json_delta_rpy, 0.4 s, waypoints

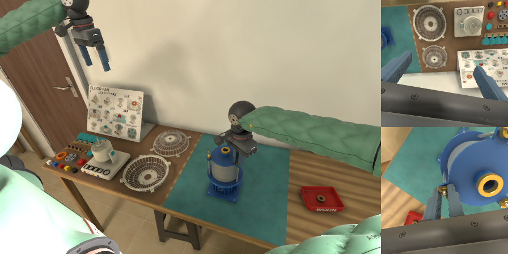R 636 -163 994, 0 0 -100, 37 93 0, 13. L 516 349 1334, 0 0 -100, 8 100 0, 110. Base. Camera 108 -363 1571, 64 49 -59, 56 -82 -8

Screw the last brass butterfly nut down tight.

{"right": {"position": {"x": 0.2, "y": -0.1, "z": 0.1}, "rotation": {"roll": 0.0, "pitch": -0.1, "yaw": -5.3}, "grip": 0.05}, "left": {"position": {"x": 0.3, "y": 0.8, "z": -0.3}, "rotation": {"roll": 0.2, "pitch": 0.4, "yaw": 0.8}}, "base": {"forward": 0.2, "left": 0.0, "turn_left": 0.0}}
